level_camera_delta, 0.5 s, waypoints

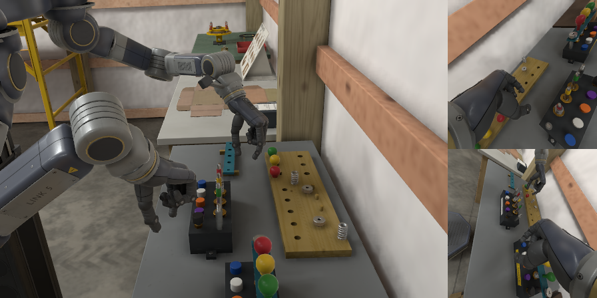R -115 385 556, 0 100 0, 48 0 88, 17, tips 15 24 124, 15 69 125, 7 43 74, -10 40 66, -21 39 59. L 40 443 907, -13 97 -21, -86 0 50, 18, tips 15 -24 124, 15 -70 125, 6 -44 74, -10 -40 65, -21 -39 59. Base. Camera 598, -2 43 90, 100 4 0

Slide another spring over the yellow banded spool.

R500500500500500500501t500500500i500500500m500500500l500500500 L633568571500500499501t500500500i500500500m500500499r500500500l500500500 B500500500
